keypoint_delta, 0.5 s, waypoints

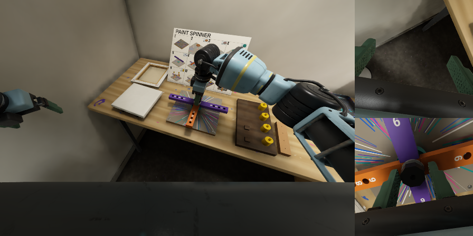R 102 417 430, -1 100 1, -38 0 -92, 44. L -461 313 241, -22 90 38, 86 0 51, 110. Base. Head 0 53. Camera 505, 0 80 60, 100 0 0

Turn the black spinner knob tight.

R501500502466499503534499495 L500500500500501499500500499 B500500500
